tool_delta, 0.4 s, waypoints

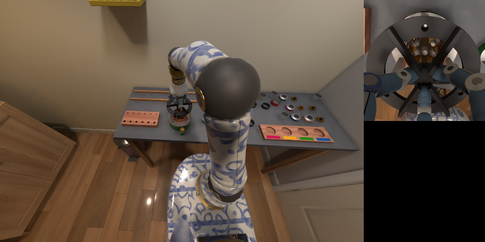R -14 495 449, 0 100 1, 94 0 -33, 20, tips 0 -16 146, 16 9 147, -16 9 146. Base. Camera 671, 0 83 56, 100 0 0

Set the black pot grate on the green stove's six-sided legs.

R496500509497501499485t500516492i477486485m523487486 B500500500
